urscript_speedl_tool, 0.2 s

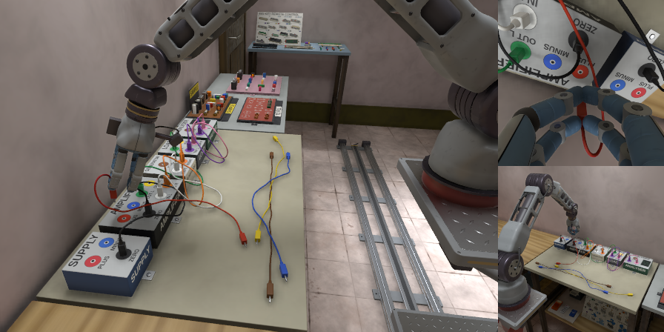R -257 370 573, -35 93 -12, 31 0 -95, 0, tips 18 -2 145, 18 6 146, -18 9 147, -18 -7 146. Base. Camera 514, 1 49 87, 100 -2 0

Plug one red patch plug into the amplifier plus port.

speedl(in_tool([0.000, -0.004, 0.002, 0.00, 0.00, 0.00]), a=5)
rq_move(255)
set_thumb([0.000, 0.000, 0.000])
set_index([0.000, 0.000, 0.000])
set_middle([0.000, 0.000, 0.000])
set_ring([0.000, 0.000, 0.000])
set_base([0.000, 0.000, 0.00])
